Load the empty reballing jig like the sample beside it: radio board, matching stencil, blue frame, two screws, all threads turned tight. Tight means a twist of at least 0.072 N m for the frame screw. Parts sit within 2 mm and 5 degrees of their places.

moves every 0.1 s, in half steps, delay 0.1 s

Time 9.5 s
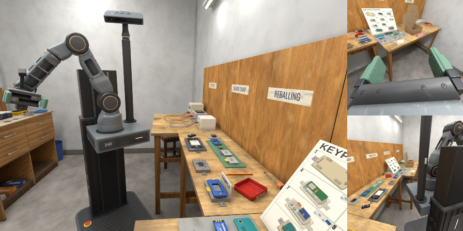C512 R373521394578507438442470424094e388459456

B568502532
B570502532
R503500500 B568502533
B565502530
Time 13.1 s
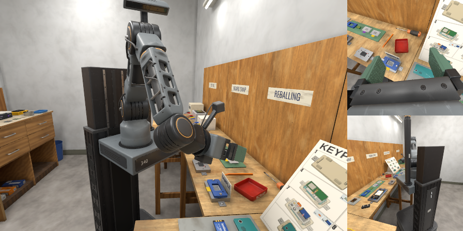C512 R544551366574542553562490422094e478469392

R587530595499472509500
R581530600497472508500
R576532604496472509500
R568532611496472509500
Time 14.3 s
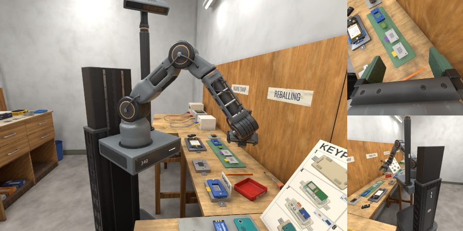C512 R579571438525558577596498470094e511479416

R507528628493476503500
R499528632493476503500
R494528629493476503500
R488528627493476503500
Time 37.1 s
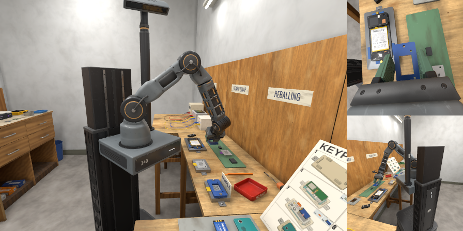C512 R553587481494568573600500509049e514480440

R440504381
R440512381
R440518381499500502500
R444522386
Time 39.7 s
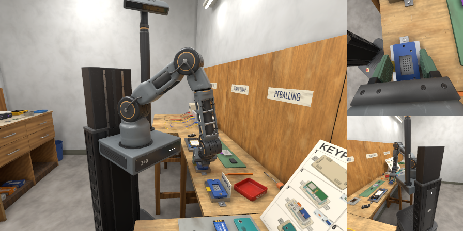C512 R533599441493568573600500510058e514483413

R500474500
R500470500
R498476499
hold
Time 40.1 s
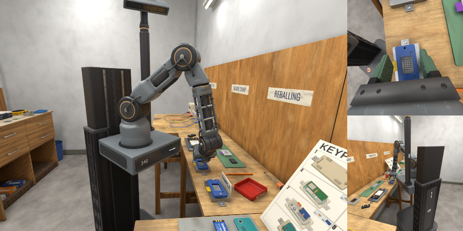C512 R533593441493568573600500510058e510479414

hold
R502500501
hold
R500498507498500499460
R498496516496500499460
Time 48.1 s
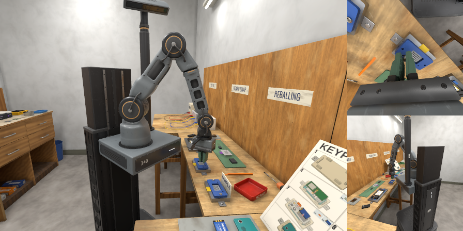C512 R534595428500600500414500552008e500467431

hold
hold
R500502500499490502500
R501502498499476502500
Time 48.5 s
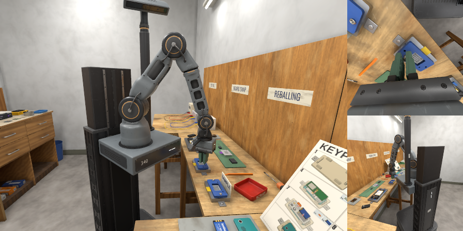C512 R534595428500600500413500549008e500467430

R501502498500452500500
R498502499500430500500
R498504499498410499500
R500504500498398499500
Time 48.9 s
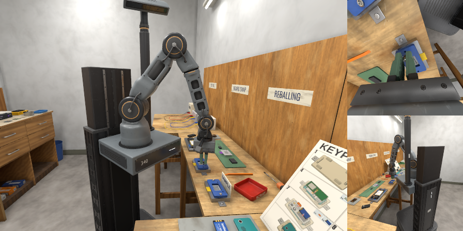C512 R534595428500600500400500505008e501467430

R501504498498390499500
R500504497497390500500
R498504499497400500500
R500504500499416502500
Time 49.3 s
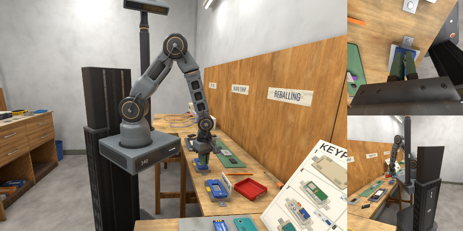C512 R534596427500600499425500434008e501468430

R500504500500442500500
R500502497500464500500
R498500499500482500500
hold
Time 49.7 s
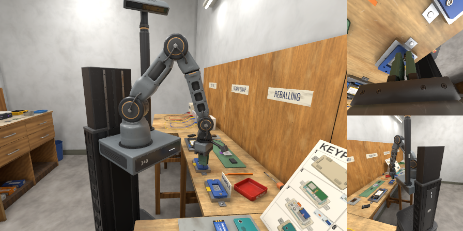C512 R534597427500600500448500414008e502468430

hold
R500506500
R499510502
R499514502
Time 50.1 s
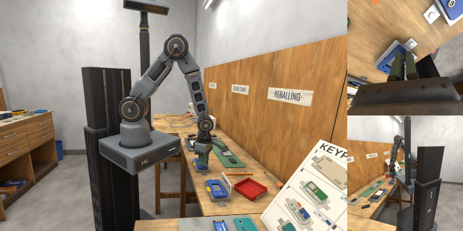C512 R534598427500600500449500414008e503469430

R500514500
R501512498
R500510500
R500506500
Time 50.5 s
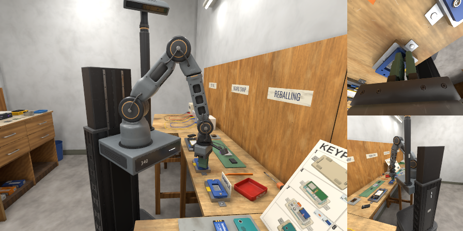C512 R534601427500600500448500414008e505471430

hold
hold
R500502500500546500500
R500502500502594501500
R500502500503618500500
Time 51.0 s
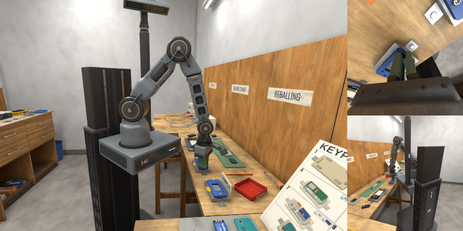C512 R534601427500600500432500427008e505471430

R500502500503620500500
R500502500502622501500
R500502500502622501500
R500502500500620500500
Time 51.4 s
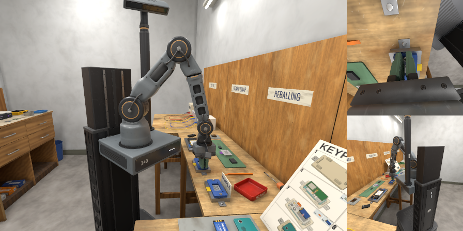C512 R534601427500600500400500504008e505471430

R498502499500620500500
R498502499503620500500
R498502499503620500500
R498502499502622501500
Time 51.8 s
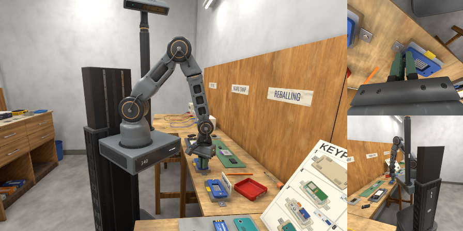C512 R534601427500600500437500578008e505471430

R498502499502620501500
R498502499503622500500
R497502500503620500500
R497502500502618501500
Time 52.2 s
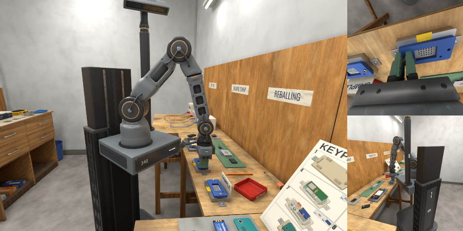C512 R534601427500600500518500598008e505471430

R499502502502618501500
R499502502502620501500
R499502502503620500500
R499502502503620500500
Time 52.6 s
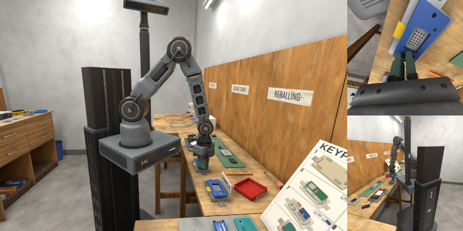C512 R534601427500600500586500552008e505471430

R499502502503622500500
R499502502502620501500
R499502502502612501500
R500502500503574500500
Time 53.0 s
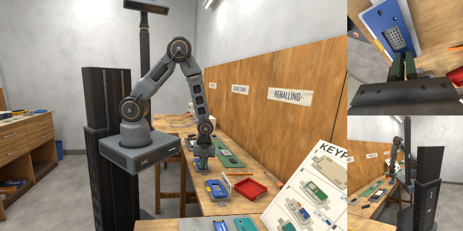C512 R534601427500600500595500469008e505471430

hold
R500502500500506500500
hold
hold
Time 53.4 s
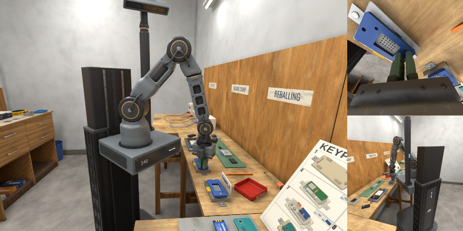C512 R534601427500600500586500449008e505471430

R499502502500500500509
hold
hold
hold
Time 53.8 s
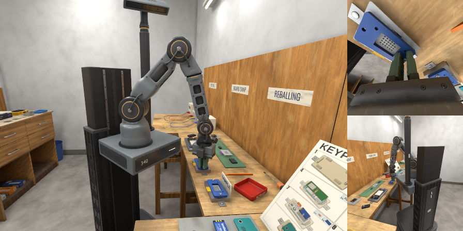C512 R534601427500600500586500449017e505471430

R500498500
R502486501
R501476508500494500500
R500474537500470500500
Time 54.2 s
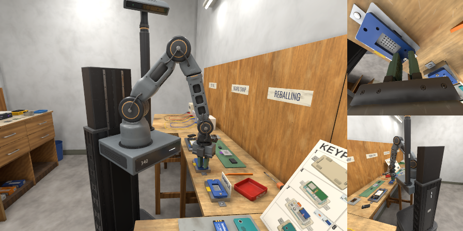C512 R534598428500600500587500450017e503469430

R501476570500442500500
R504478601500418500500
R502480617500406500500
R502480624500400500500
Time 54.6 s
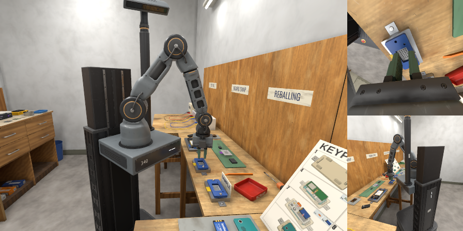C512 R535594446500600500600500501017e499467441

R503480626500398500500
R503484626500398500500
R504488628500396500500
R503494626500396500500
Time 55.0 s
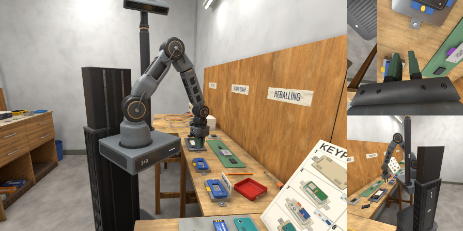C512 R535590472500600499573500568017e496467454

R503498626500396500500
R504502628500396500500
R504504628500396500500
R503508626500396500500
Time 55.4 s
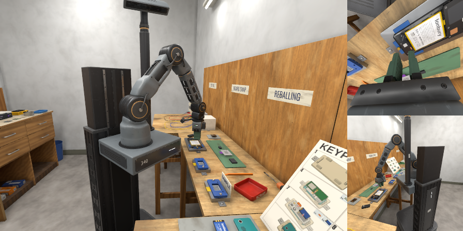C512 R536591499500600499507501600017e496473467

R503512626500396500500
R505514627500396500500
R503516626500398500500
R503518626502398501500
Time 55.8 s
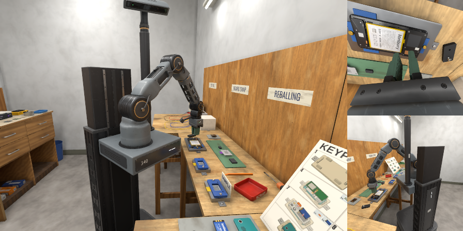C512 R537593524500600499438501579017e496483480

R503520623503400500500
R505518610501410498500
R504516594501422498500
R502512566500446500500
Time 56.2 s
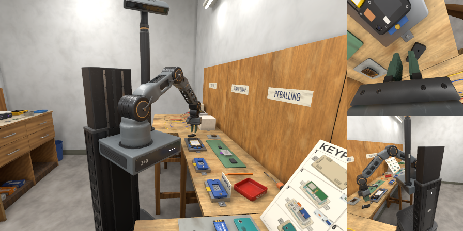C512 R537597547500600499403500525017e497498491

R501508540500466500500
R502504518501484498500
hold
hold
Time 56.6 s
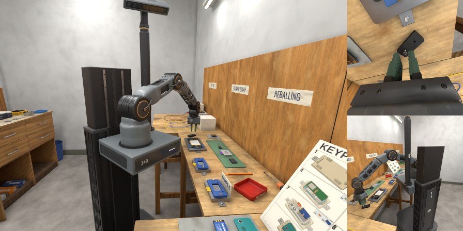C512 R537598553500600500400500509017e497502494

hold
R501512498502500501500
R501524498
R501530498
R500524500
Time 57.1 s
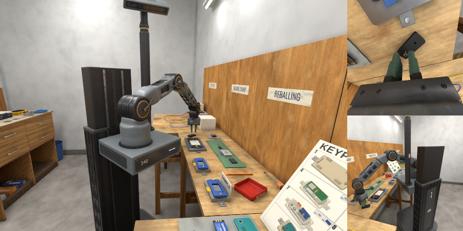C512 R537602553500600500400500509017e497505495

hold
hold
R500500500
hold
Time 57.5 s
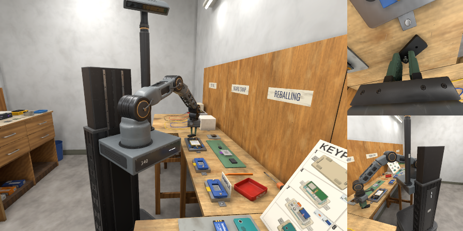C512 R537604553500600500400500509017e498506495

R500500500500500500495
hold
hold
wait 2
R500500500500500500497
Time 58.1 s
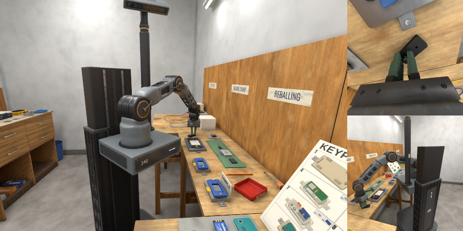C512 R537604553500600500400500509012e498506495

hold
R498500499500500500497
hold
hold
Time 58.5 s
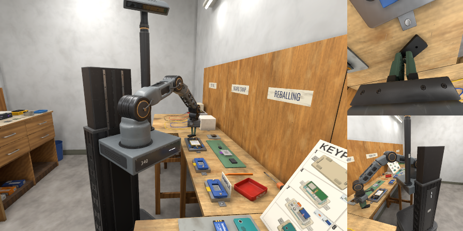C512 R537604553500600500400500509008e497506495

R500498500
R500486500
R501470496
R498456472500492500500
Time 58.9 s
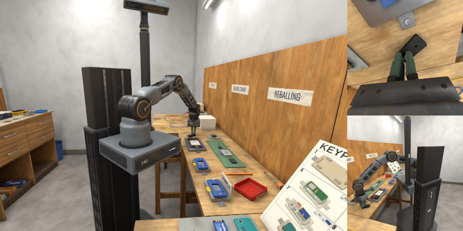C512 R537601553500600500400500509008e497504494

R498450442500480500500
R496458406500470500500
R494468382500462500500
R493476369498458499500
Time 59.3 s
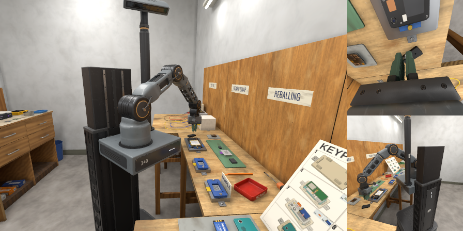C512 R536593535500600501401500489008e496487484

R493480367498458499500
R494486365498458499500
R494492365497456500500
R494500365497456500500
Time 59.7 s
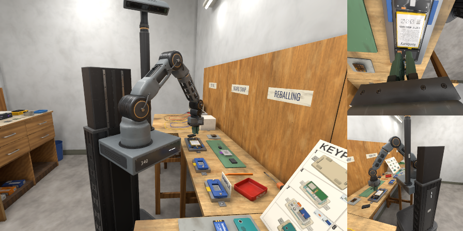C512 R535589507500600501409500459008e495474470

R494506365498456499500
R494510365498456499500
R494514365498456499500
R495518363497456500500
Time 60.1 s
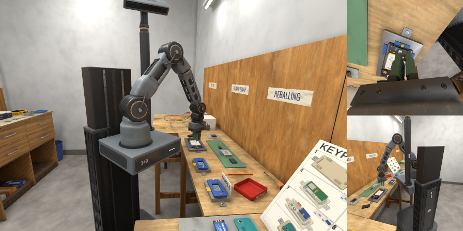C512 R533591479500600501426501433008e495468457

R496522369497458500500
R496522379497462500500
R495522393498466499500
R497516422498474499500
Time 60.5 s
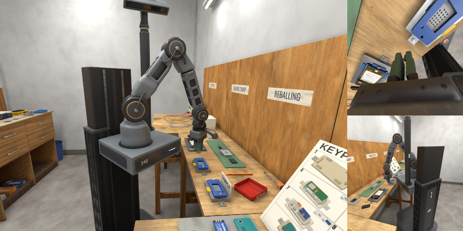C512 R532595454499600501447500415008e499467445

R498510452498484499500
R499506477
R501502491
hold
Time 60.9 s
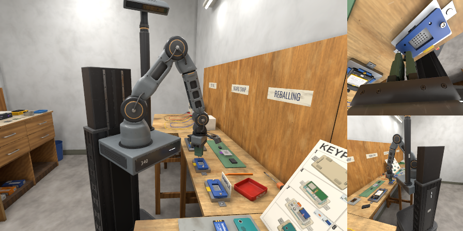C512 R532596448500600500454500411008e500468442

hold
R503506500
R503512500498500499500
R503516500
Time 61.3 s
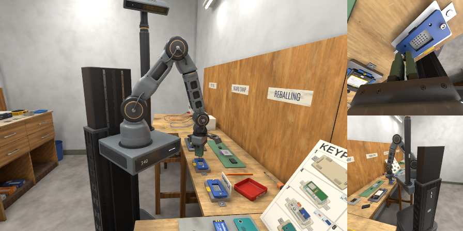C512 R532598448500600500454500411008e502468442

R502516501
R500514500
R500512500
hold
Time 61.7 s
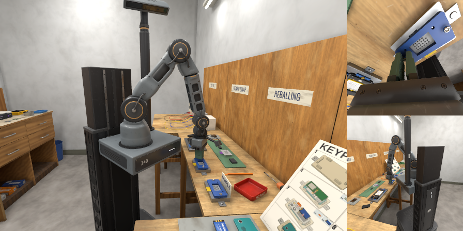C512 R532600448500600500453500411008e504470443

R500504500
hold
hold
R500504500500546500500
R500504500502594501500
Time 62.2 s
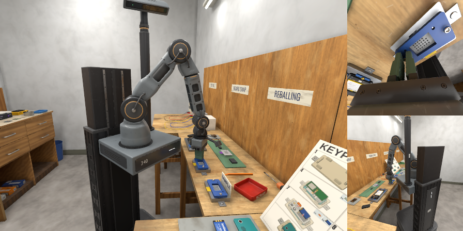C512 R532600448500600499444499417008e504470443

R500504500502618501500
R500504500502620501500
R500504500503620500500
R500504500503620500500
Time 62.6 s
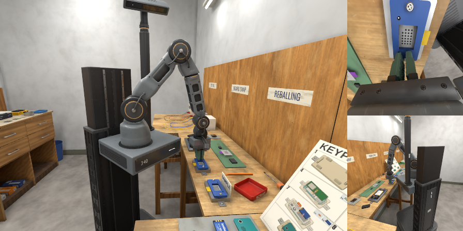C512 R532600448500600500401500486008e504470443

R500504500502622501500
R500504500502622501500
R500504500502620501500
R500504500502618501500
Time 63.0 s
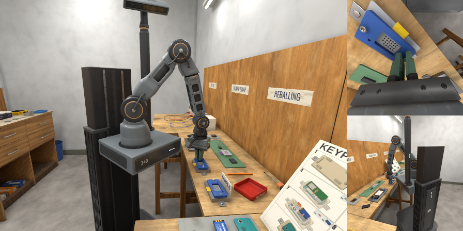C512 R532600448500600500425500566008e504470443

R500504500502586501500
R500504500500538500500
R500504500500510500500
hold
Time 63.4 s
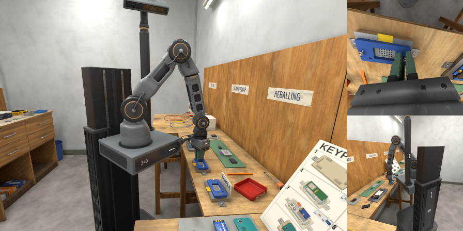C512 R532600448500600500456500590008e504470443

hold
R500504500500500500507
hold
hold
hold
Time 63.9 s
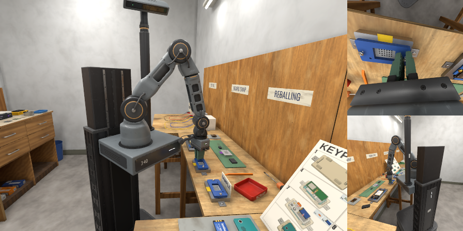C512 R532601448500600500456500590015e504471443

hold
hold
R500498500
Re490502497
R500498500e481506496
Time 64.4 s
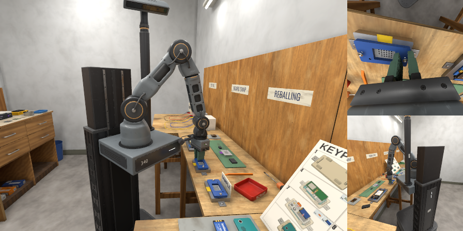C512 R533601448500600500456500590015e504471443

Re474508496
Re470510493
Re467514494
Re469514495
